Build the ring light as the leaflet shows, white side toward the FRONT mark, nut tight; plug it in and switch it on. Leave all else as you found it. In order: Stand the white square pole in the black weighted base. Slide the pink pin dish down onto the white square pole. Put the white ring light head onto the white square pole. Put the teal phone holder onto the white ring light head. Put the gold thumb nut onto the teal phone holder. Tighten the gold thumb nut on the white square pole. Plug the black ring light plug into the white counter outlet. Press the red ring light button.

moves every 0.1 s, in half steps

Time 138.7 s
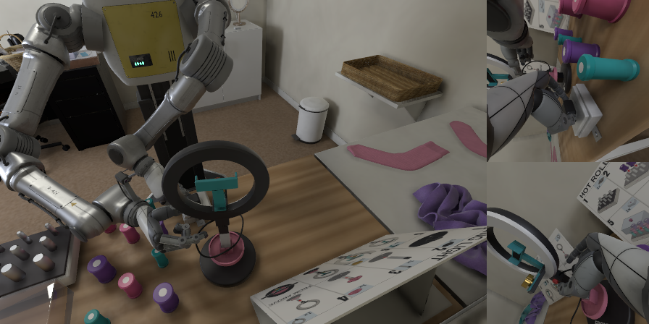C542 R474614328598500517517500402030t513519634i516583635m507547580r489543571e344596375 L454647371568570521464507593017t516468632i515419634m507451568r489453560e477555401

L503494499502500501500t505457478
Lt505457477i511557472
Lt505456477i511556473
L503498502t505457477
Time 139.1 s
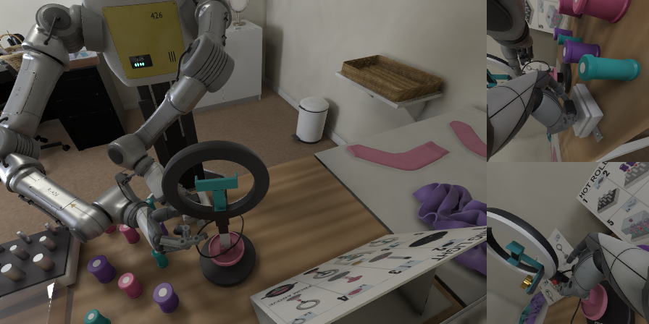C542 R474614328598500517517500402030t513519634i516583635m507547580r489543571e343596375 L454646371568570522464506593017t516468632i515419634m507451568r489453560e477554401

Lt505457477
R505500503i500499500 L503498502t504466485i508545483
R514500507500502500500t500503500i500495500 L503498502499498502500t501488496i502516497
R527498511500504500500t501507500i500492500 L503496502t500501500i500499500
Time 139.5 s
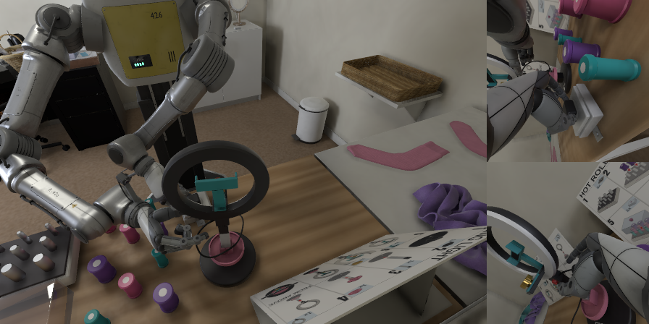C542 R475615328599500517517500401029t513519634i516582635m507547580r489543571e344597376 L454646371567571522464506593018t515470632i515420634m507451568r489453560e477554401

R536496514500506500500t502510500i500489500
R538498516498508499500t501510501i500490500 Lt500499500i500498500
R530498513498506499500t501508501i500495500 Lt500499500i500499500
R521498509500504500500t500502500i500496500 L499496502t500501499i500498500
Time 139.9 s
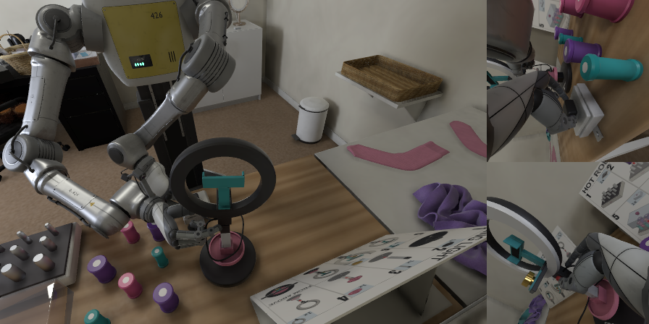C542 R482615330599500513513500401013t515530634i516571635m507547580r489543571e351607382 L454646371567571522463506593021t515471632i515417634m507451568r489453560e478554400

Ri500499500 L491490499t499508500i500493501m500501504r500501503
Rt500506498i501492498r500500499 L485484497t497517501i500489501m500501506r500501506
Rt501507498m500500498r500500498 L491488499m500500506
Rt501507499m500500497r500500497 Li501496500m500500507r500501506
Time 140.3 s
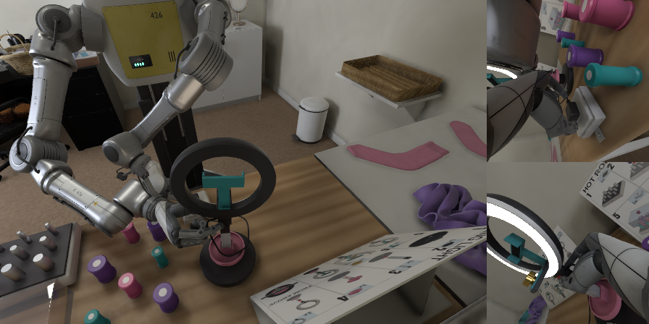C542 R483615330599500512512500401009t516532633i517567635m507547579r489544571e352608383 L452644370567571522463506593039t513485633i515407635m507452573r489454565e476553400

Rt500506499i500495499 L501498503m500500506r500502505
Rt500507499i501494499m500500498r500500498 Li501502501m500501505r500502504
Rt500508498i501492498m500500498r500501498 Lt500500501
R504498505t501510497i502490497m500500498 Li500503501r500500501
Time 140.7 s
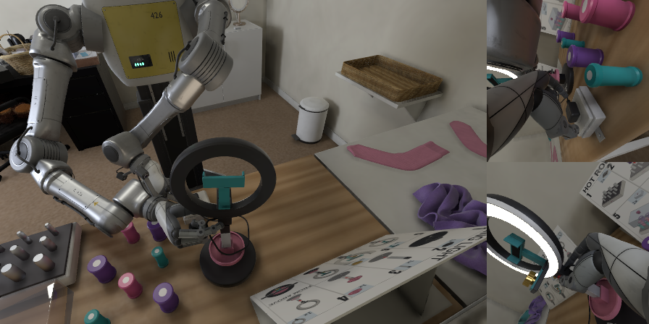C542 R483615330599500512512500401008t516533634i517567635m507547576r489544568e352608383 L452644370567571522463506593042t512489634i516407636m507453579r489457570e476553400

Rt501511497i502489497m500500498r500501498 Li500503500m500500501r500500501
Rt501512497i502488496m500500497r500501497
Rt501513497i501487496m500500497
Rt501511497i501489496m500500497r500501497
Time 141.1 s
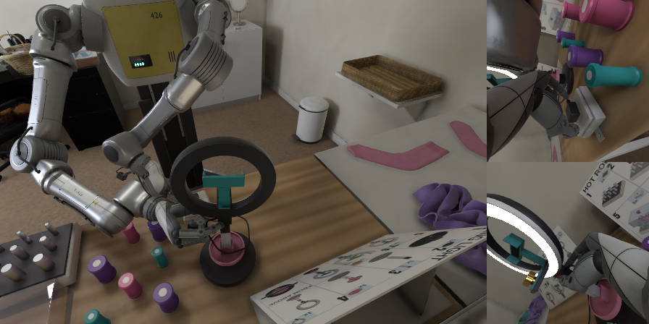C542 R483615330599500512512500401007t516534634i517566635m507547573r489545564e352609383 L452644370567571522463506593041t512488634i516410636m507453580r489457571e476553400

Rt501509498i501491498m500500497r500501497
Rt500506499i501494499m500500497
Rt500504499i500495499m500501498
Rt500503499i500496499m500501500r500499501
Ri500497499m500500502r500499502
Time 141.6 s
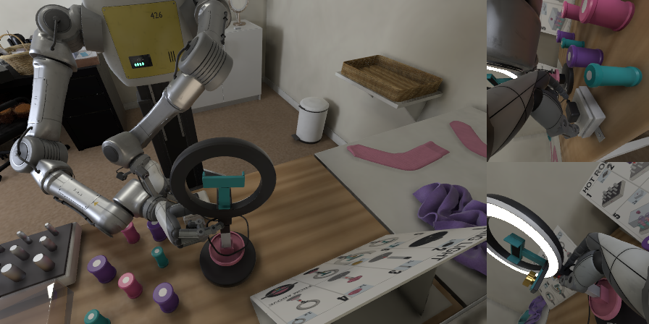C542 R483615330599500512512500401009t516533634i517567635m507548570r489546562e352609383 L452644370567571522463506593041t512488634i516410636m507453580r489457571e476553400

R502496504t499500500i500501500r500499503
R499496504t499492500i500509500m500501504r500499505 L501496503
Rt498485500i500516500m500499507r500499506
Rt498485500i500516500m500500504r500499506
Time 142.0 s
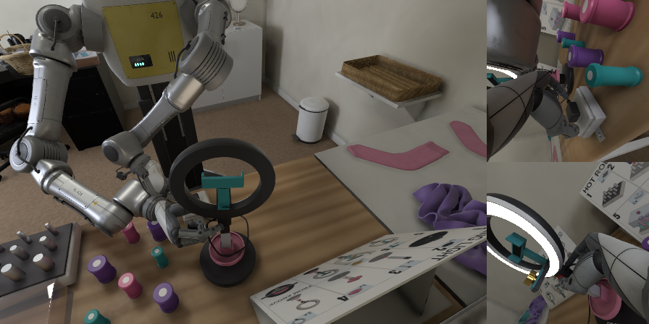C542 R483614330599500512512500401020t515526634i517575635m507548574r489544567e352609383 L452644371567571522463506593041t512488634i516410636m507453580r489457571e476553400

R492498502m500500503r500499504
R480498501m499500505
R463494502m500499504
R448490502
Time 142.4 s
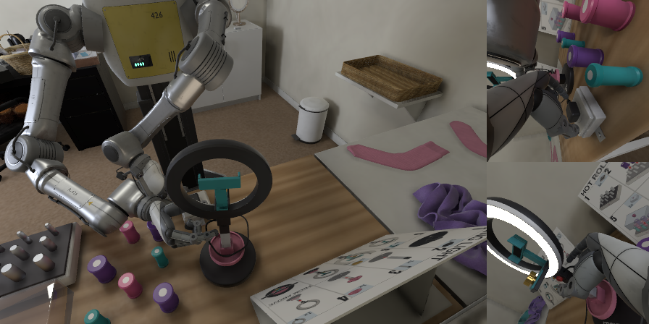C542 R478614330599500512512500401034t513516634i516585635m507547580r489543571e348608383 L452644370567571522463506593041t512488634i516410636m507453580r489457571e476553400

R435482504 L494492501
R427470509 L487484498
R428460514 L476466501500506500500
R431454517 L466450508500512500500
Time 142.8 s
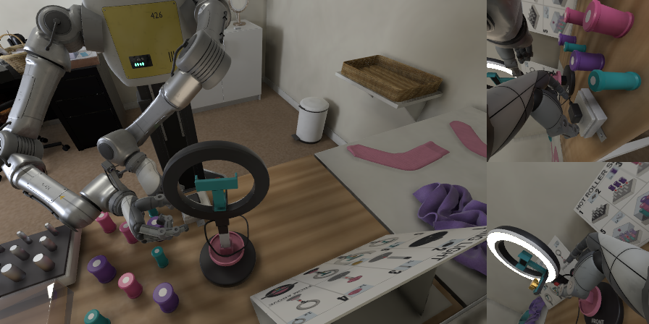C542 R463609331599500511511500401034t513516634i516586635m507547580r489543571e332605385 L448640370567571521465506594041t512488634i516410636m507453580r489457571e475551400

R443454517 L467440521500520500500e486444496
R456462516e473476497 L473440533500528500500e481420497
R468470512e466478501 L481442540500532500500e486420500
R476480511e474480499 L486446543500534500500e499436502
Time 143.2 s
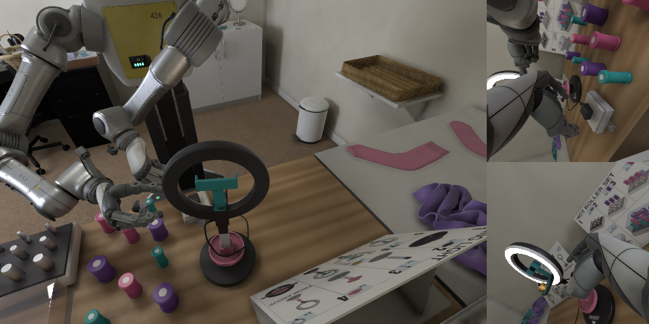C542 R451601333599500512512500401034t513516634i516586635m507547580r489543571e322602389 L442628375570571507484506599040t512488634i516410636m507453580r489457571e472536399

R488486507e487480494 L489454538501530498500e505452503
L492462533501524498500e508464503
L493472524500516500500e503474502
L496480517500510500500
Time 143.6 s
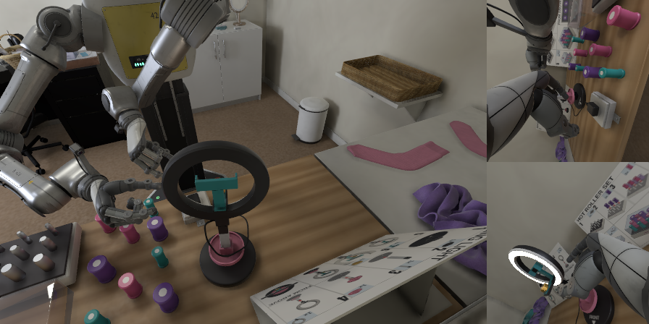C542 R450599334599500512512500401034t513516634i516586635m507547580r489543571e320600388 L440619381570571493503506600040t512488634i516410636m507453580r489457571e473527400

L498488511501506498500
hold
hold
hold
hold
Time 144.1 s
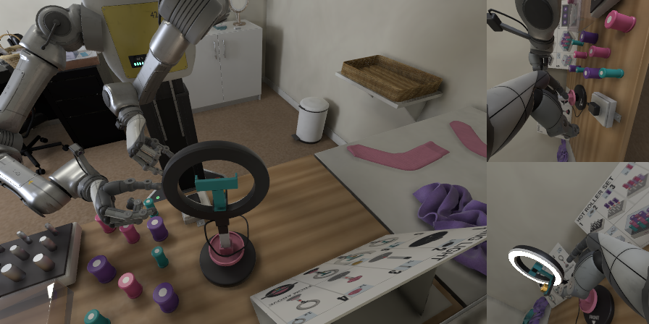C542 R450600334599500512512500401034t513516634i516586635m507547580r489543571e320600388 L439618382571570492506506600040t512488634i516410636m507453580r489457571e472526400

hold
R504496505
hold
R504498505
hold
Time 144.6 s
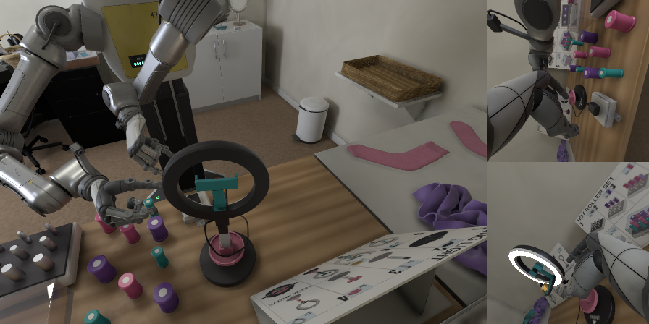C542 R450599334599500512512500401034t513516634i516586635m507547580r489543571e320600389 L439618382571570492506506600040t512488634i516410636m507453580r489457571e472526400

hold
hold
hold
hold
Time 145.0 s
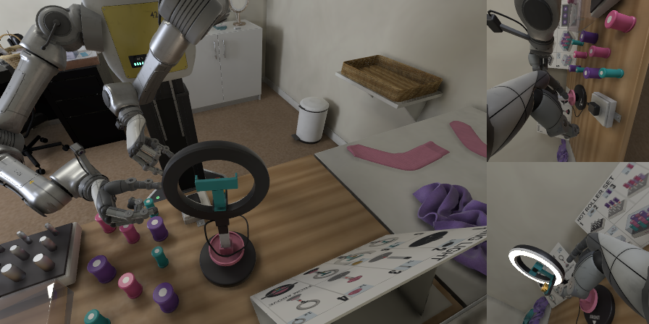C542 R450599334599500512512500401034t513516634i516586635m507547580r489543571e320600389 L439618382571570492506506600040t512488634i516410636m507453580r489457571e472526400

hold
hold
hold
hold
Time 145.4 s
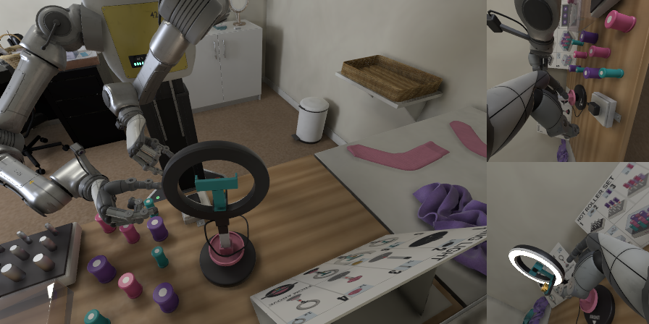C542 R450599334599500512512500401034t513516634i516586635m507547580r489543571e320600389 L439618382571570492506506600040t512488634i516410636m507453580r489457571e472526400

done
